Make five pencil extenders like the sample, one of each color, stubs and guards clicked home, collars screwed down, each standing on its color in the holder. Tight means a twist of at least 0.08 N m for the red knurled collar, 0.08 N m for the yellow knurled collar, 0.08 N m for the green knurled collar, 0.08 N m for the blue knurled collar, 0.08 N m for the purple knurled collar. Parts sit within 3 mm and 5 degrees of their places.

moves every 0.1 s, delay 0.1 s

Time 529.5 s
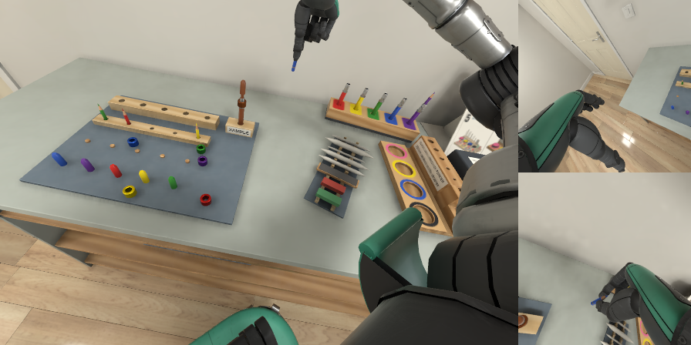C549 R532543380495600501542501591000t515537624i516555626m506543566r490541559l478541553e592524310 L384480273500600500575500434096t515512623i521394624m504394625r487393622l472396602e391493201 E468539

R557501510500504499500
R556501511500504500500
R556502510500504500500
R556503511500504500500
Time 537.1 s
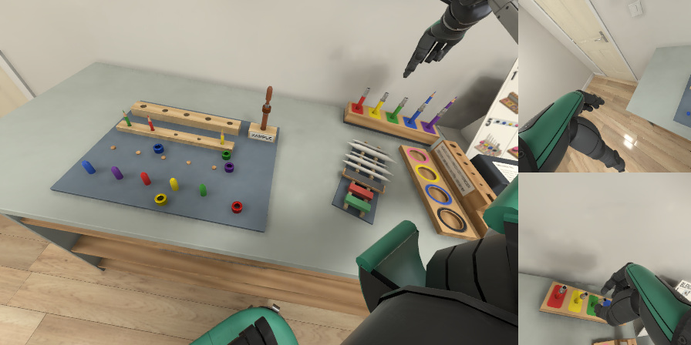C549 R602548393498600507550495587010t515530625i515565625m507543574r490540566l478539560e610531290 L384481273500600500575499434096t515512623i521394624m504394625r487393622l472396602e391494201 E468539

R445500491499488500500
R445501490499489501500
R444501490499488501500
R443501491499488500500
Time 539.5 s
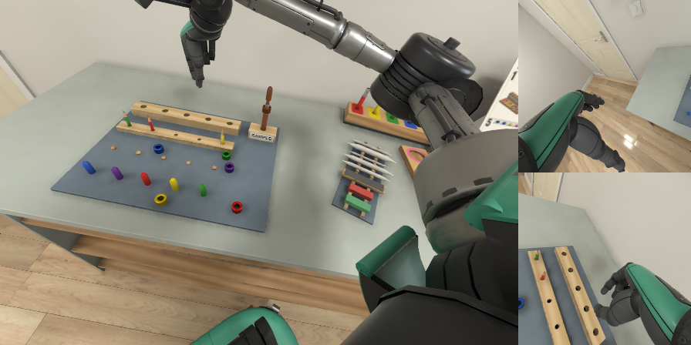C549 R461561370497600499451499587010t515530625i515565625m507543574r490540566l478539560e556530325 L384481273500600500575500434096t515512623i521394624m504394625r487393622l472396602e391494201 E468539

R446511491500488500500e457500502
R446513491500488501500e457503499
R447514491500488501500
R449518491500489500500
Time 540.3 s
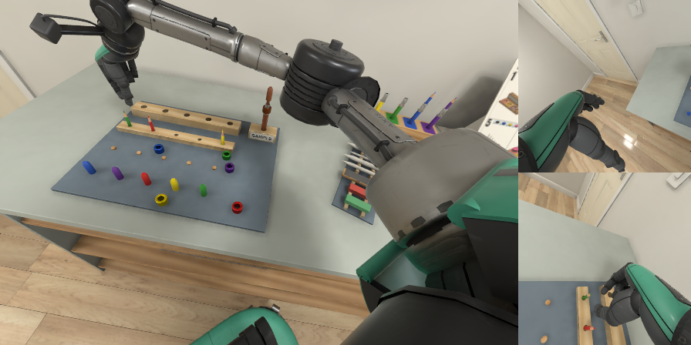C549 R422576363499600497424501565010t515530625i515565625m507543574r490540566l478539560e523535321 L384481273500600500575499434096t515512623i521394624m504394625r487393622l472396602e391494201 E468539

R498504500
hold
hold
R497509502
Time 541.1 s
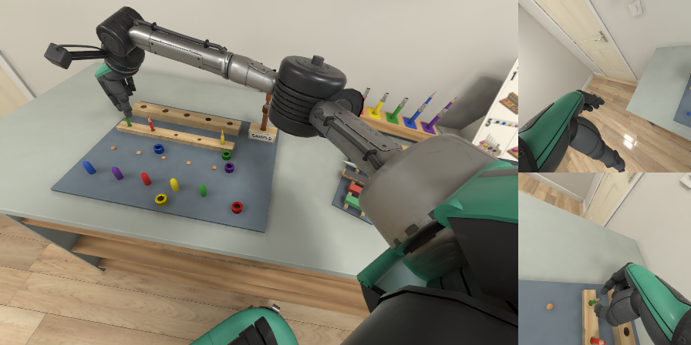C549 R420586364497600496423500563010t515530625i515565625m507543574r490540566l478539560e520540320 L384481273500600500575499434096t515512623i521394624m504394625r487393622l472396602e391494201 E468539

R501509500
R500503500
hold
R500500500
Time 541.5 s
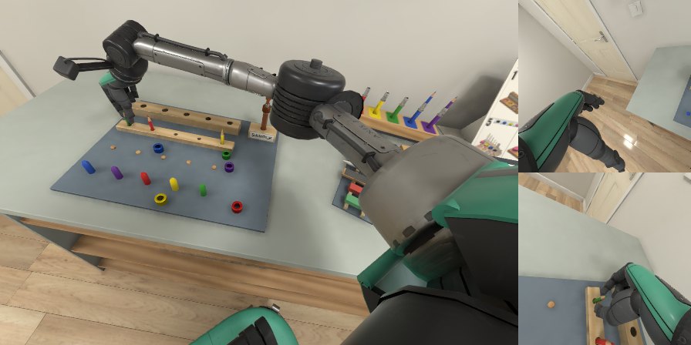C549 R420588364497600497423500563010t515530625i515565625m507543574r490540566l478539560e520540320 L384480273500600500575500434096t515512623i521394624m504394625r487393622l472396602e391493201 E468539

hold
Rt500503500i500497500
Rt500505500i500495500 L500500500
Rt500505500i500495500
Rt500505500i501494500
Rt500505500i501495500
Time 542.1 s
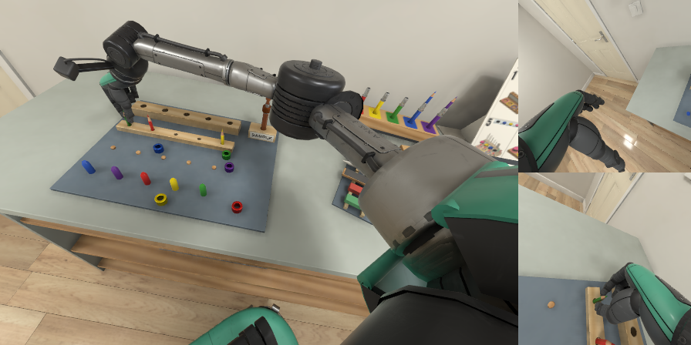C549 R420588364497600497423500563003t515534625i516560626m507543574r490540566l478539560e520540320 L384481273500600500575500434096t515512623i521394624m504394625r487393622l472396602e391494201 E468539

Rt500505500i501494500
Rt499505500i500494500
Rt500503499i500496499
Rt501507497i501493497m500500497r500500497l501500498
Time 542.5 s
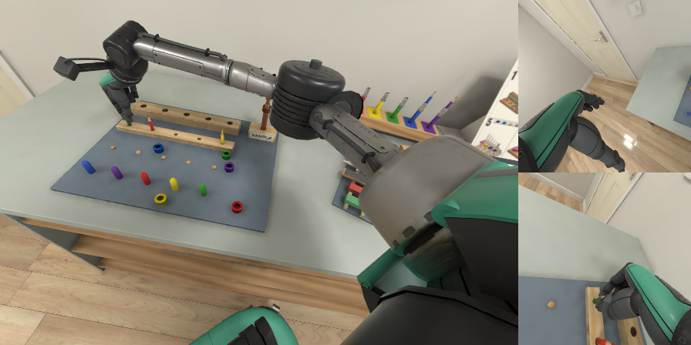C549 R420588364497600497423500563000t515537625i516556627m507543574r490540566l478539560e520540320 L384481273500600500575500434096t515512623i521394624m504394625r487393622l472396602e391494201 E468539

Rt501506497i501493496
Rt501513497i501492497m500500497r500500497l501500497
Rt501512497m500500497r500500497
Rt501511498m500500497r500500497l500500498
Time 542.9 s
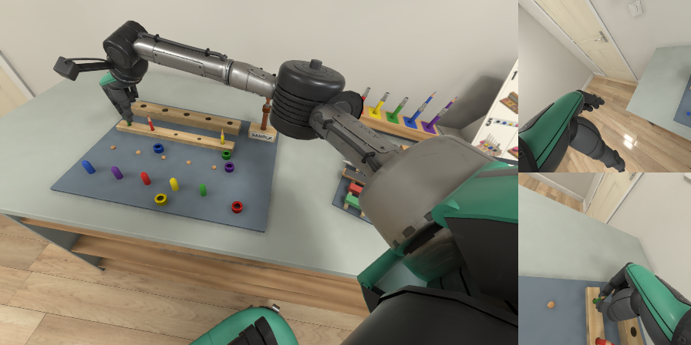C549 R420588364497600497423500563000t515538625i516555626m507544571r490540563l479539557e520540320 L384481273500600500575499434096t515512623i521394624m504394625r487393622l472396602e391494201 E468539

Ri502489497m500500497r500500497l500500498
hold
Rm500500497r500501498l500501498
hold
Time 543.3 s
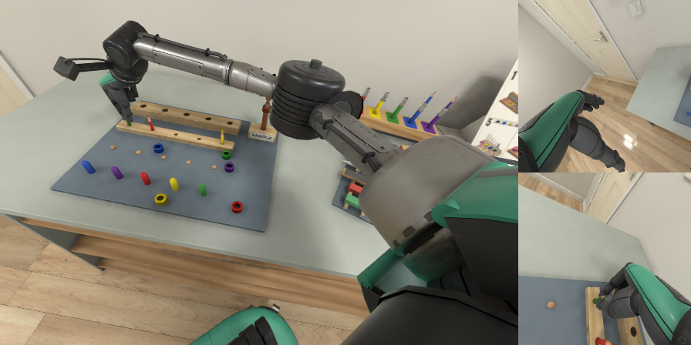C549 R420588364497600497423500563000t515538625i516556627m507544568r490540560l479540555e520540320 L384481273500600500575500434096t515512623i521394624m504394625r487393622l472396602e391494201 E468539

hold
hold
Rt502510497m500501499r500501499l500500499
R500500499
hold
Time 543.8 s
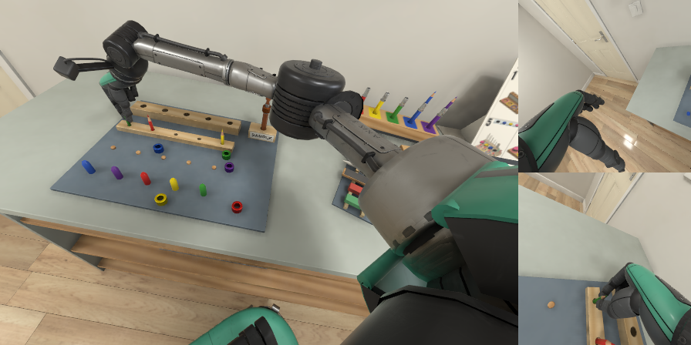C549 R420588364497600497423500563000t515538625i516556627m507544565r490541558l478541553e520540320 L384481273500600500575500434096t515512623i521394624m504394625r487393622l472396602e391494201 E468539

hold
hold
R500497500
R501490500500501500500
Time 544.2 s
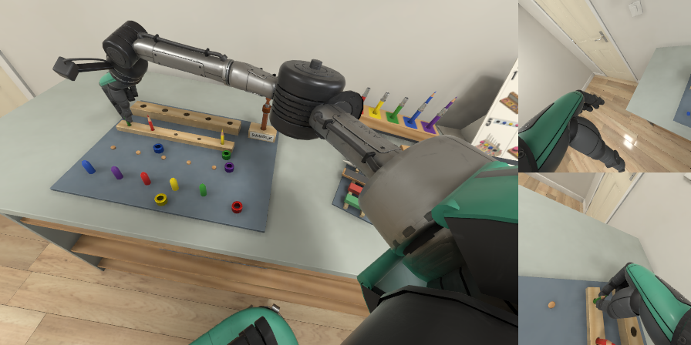C549 R420588364497600497423500563000t515538625i516556627m507545565r490542558l478540553e520540320 L384481273500600500575500434096t515512623i521394624m504394625r487393622l472396602e391494201 E468539

R505471501500504500500
R513456503500507500500
R526454504500509500500
R538461506500511500500e534481510
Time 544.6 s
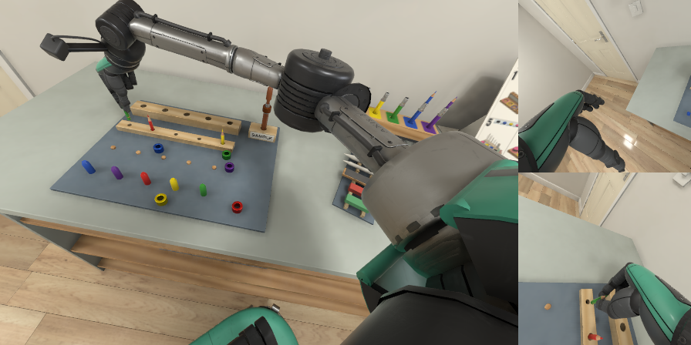C549 R423575364496600497427499569000t515538625i516556627m507545565r490542558l478540553e526534322 L384481273500600500575499434096t515512623i521394624m504394625r487393622l472396602e391493201 E468539

R546469508500511500500e539484510
R550475509499511500500e543489507
R553481509499512499500e544493504
R554483509499512499500e542494502
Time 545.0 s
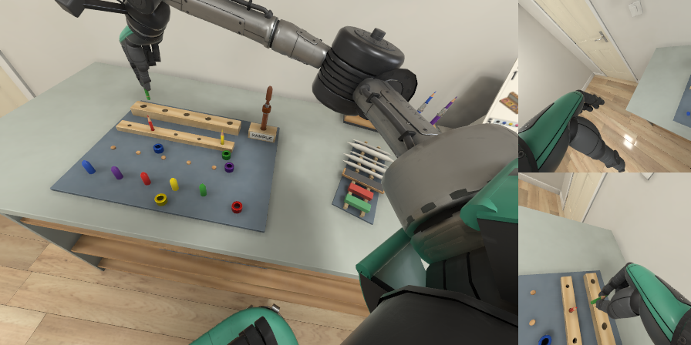C549 R443563368495600498439499580000t515538625i516556627m507545565r490542558l478540553e543529325 L384481273500600500575499434096t515512623i521394624m504394625r487393622l472396602e391494201 E468539

R555486509499511499500e543496499
R555488510499511499500e543497496
R556490510499511500500e541497494
R556492509499511500500
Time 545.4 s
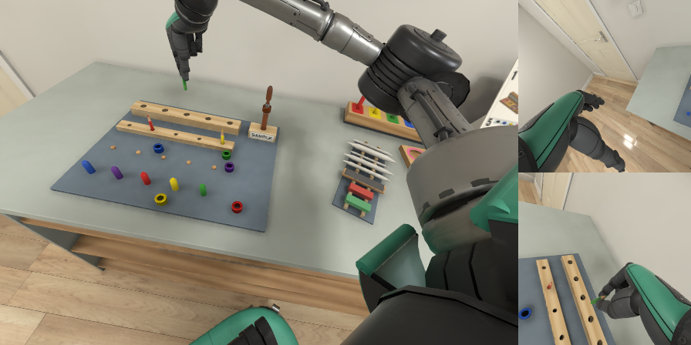C549 R466557372495600498454499589000t515538625i516556627m507545565r490542558l478540553e562528324 L384481273500600500575500434096t515512623i521394624m504394625r487393622l472396602e391494201 E468539

R556492509500511499500
R556493509500512499500
R556494510499512499500
R556495510499511499500
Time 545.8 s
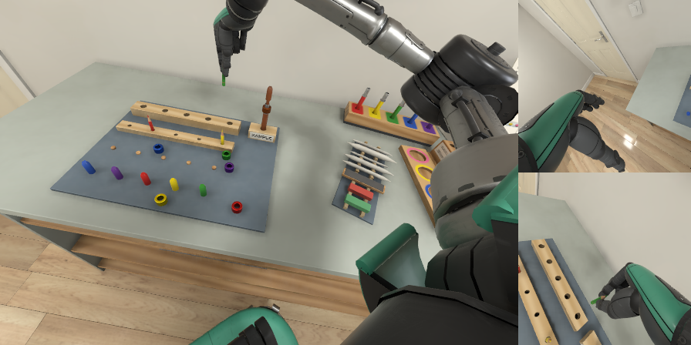C549 R489554376495600499469499595000t515538625i516556627m507545565r490542558l478540553e578528319 L384481273501600500575499434096t515512623i521394624m504394625r487393622l472396602e391494201 E468539

R556495509499511499500
R556496509500511500500
R556496509500511500500
R556497510500511499500
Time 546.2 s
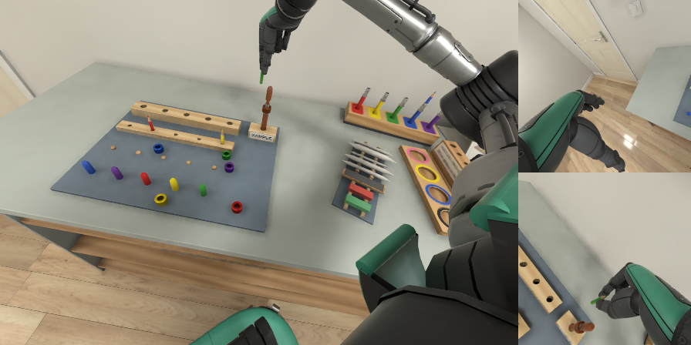C549 R513552380495600500485499599000t515538625i516556627m507545565r490542558l478540553e591529311 L384481273501600500575499434096t515512623i521394624m504394625r487393622l472396602e391494201 E468539

R555497510499512499500
R555498509499512500500
R556498509500511500500
R556498509500511499500
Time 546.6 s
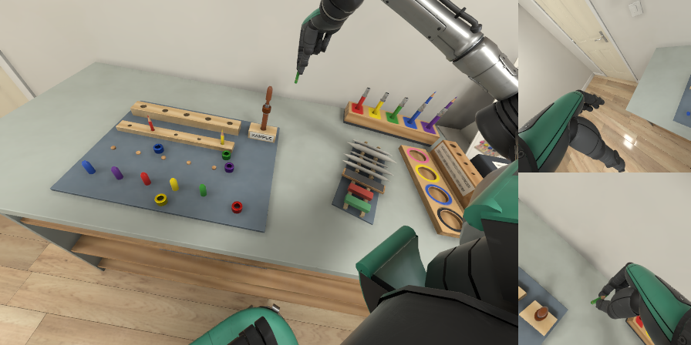C549 R536551384495600500502500600000t515538625i516556627m507545565r490542558l478540553e600530303 L384481273501600500575499434096t515512623i521394624m504394625r487393622l472396602e391494201 E468539

R556499509500512499500
R556500510500512500500
R556500510500511500500
R555500510500511499500
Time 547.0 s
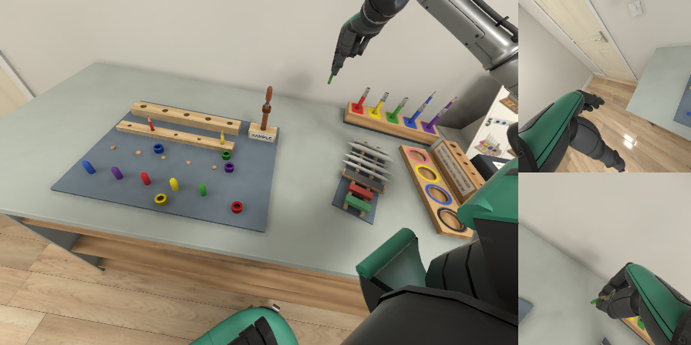C549 R560551388495600501519500598000t515538625i516556627m507545565r490542558l478540553e606530296 L384481273500600500575499434096t515512623i521394624m504394625r487393622l472396602e391494201 E468539

R555501509500511499500t503510497
R556501509500512499500
R556501509500512500500
R556501509501511500500
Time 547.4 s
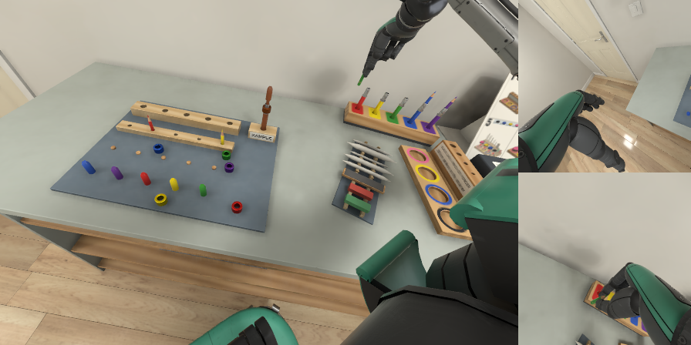C549 R584551392495600501535501594000t516538625i516556627m507545565r490542558l478540553e608530293 L384481273500600500575500434096t515512623i521394624m504394625r487393622l472396602e391494201 E468539

R555502509501511499500
R555503510500512499500
R555503510500512499500
R553504509501511499500
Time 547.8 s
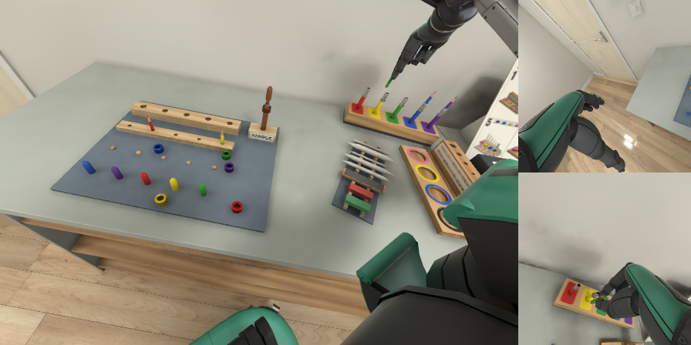C549 R607553396495600501550501587000t516538625i516556627m507545565r490542558l478540553e608530293 L384481273500600500575500434096t515512623i521394624m504394625r487393622l472396602e391494201 E468539

R544505507501511499500
R532505505500511499500
R516503503500507499500
R505501501
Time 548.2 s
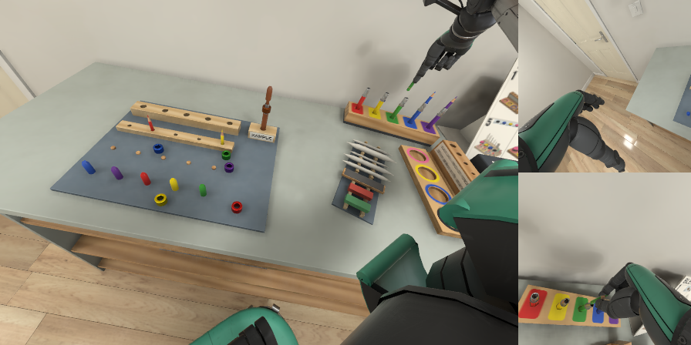C549 R624555399496600502563501578000t516538625i516556627m507545565r490542558l478540553e605530296 L384481273500600500575500434096t515512623i521394624m504394625r487393622l472396602e391494201 E468539

hold
Rt500509497
hold
hold
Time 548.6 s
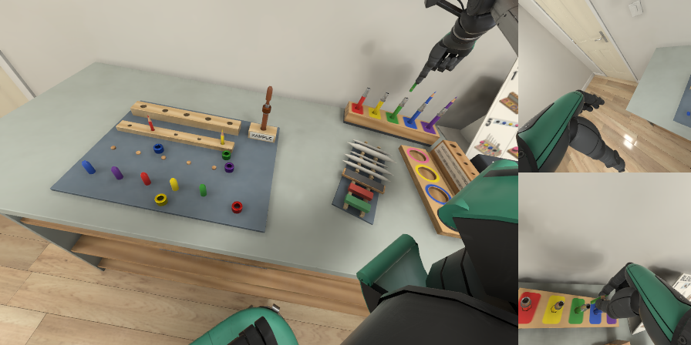C549 R625555399496600502563500577000t516538625i516556627m507545565r490542558l478540553e606530296 L384481273500600500575500434096t515512623i521394624m504394625r487393622l472396602e391494201 E468539

R499499501
R499498502
hold
hold
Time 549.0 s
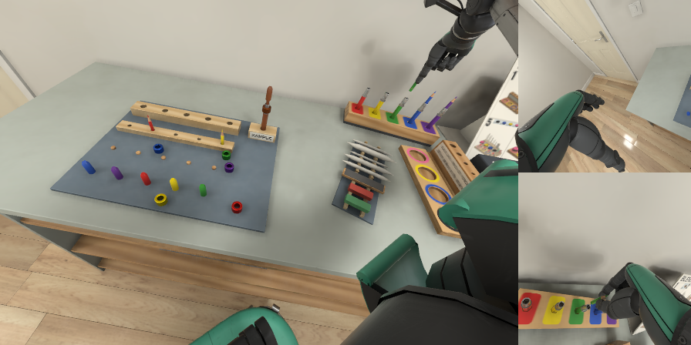C549 R624555399496600502563500577000t515538625i516556627m507545565r490542558l478540553e605530297 L384481273500600500575500434096t515512623i521394624m504394625r487393622l472396602e391494201 E468539

hold
R499507496503500499500
R498514492504500498500
R498513493503500498500
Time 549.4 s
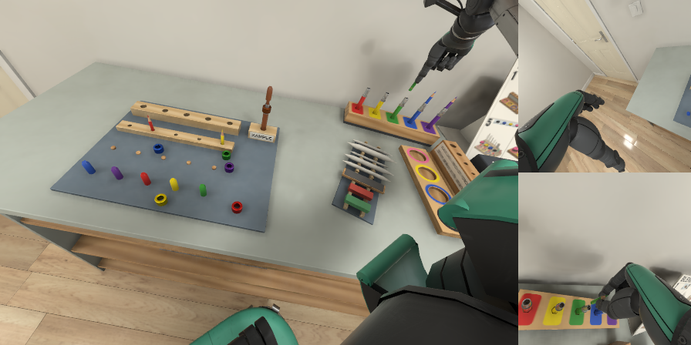C549 R624557399498600505563498577000t515538625i516556627m507545565r490542558l478540553e608530293 L384481273500600500575499434096t515512623i521394624m504394625r487393622l472396602e391494201 E468539

R500507497
R501504500
R501504501
R500504500
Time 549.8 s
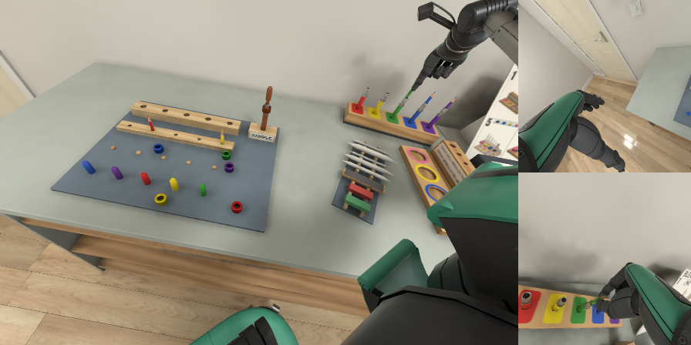C549 R624560398499600507563496577000t515538625i516556627m507545565r490542558l478540553e609530291 L384481273500600500575500434096t515512623i521394624m504394625r487393622l472396602e391494201 E468539

R500504499
hold
hold
hold
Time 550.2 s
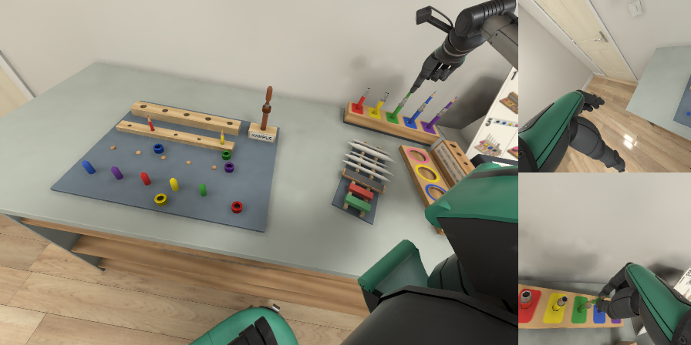C549 R624561397499600507563496577000t515538625i516556627m507545565r490542558l478540553e609530291 L384481273500600500575500434096t515512623i521394624m504394625r487393622l472396602e391494201 E468539

R500505500t502512496i502486495l500501500
R500511500m500500499r499501499l500501499
R500511500r499501498
R499508500t502513496m500500498
R499505500
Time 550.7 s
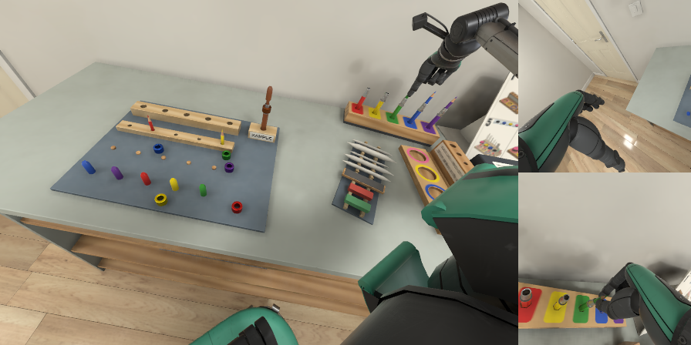C549 R624565398499600506563496577000t516538625i516555626m507545564r490543557l478541552e610530290 L384481273500600500575500434096t515512623i521394624m504394625r487393622l472396602e391494201 E468539

R500504500
R500504500
hold
hold
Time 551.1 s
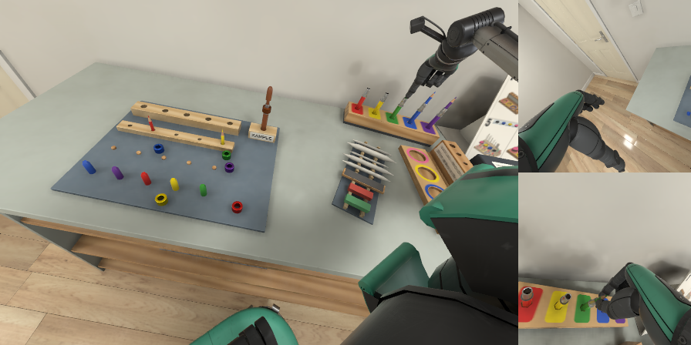C549 R624566398499600507563495577000t516538625i516555626m507545563r490543556l478541552e610530290 L384481273500600500575500434096t515512623i521394624m504394625r487393622l472396602e391494202 E468539

hold
R501501500t501506498i501493498
R501499500t500501500i500500501
R500496500t500499500i500501500
R500494500t500498500i500501500
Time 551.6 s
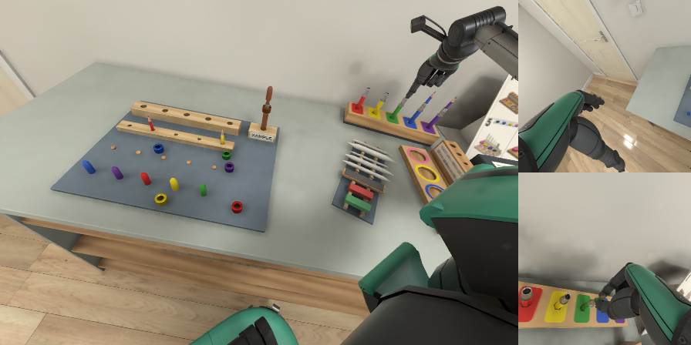C549 R624565398499600506563496577000t516537625i516556627m507545563r490543556l478541552e610530290 L384481273500600500575499434096t515512623i521394624m504394625r487393622l472396602e391494201 E468539

R500490500t500498500i500502500
R498484499t500498500i499507501
R490472497500499500500t500494499i498512499m500499504r500499502l500500502
R479464494500498500500t500492498i498518498m500498507r501497504l501498505
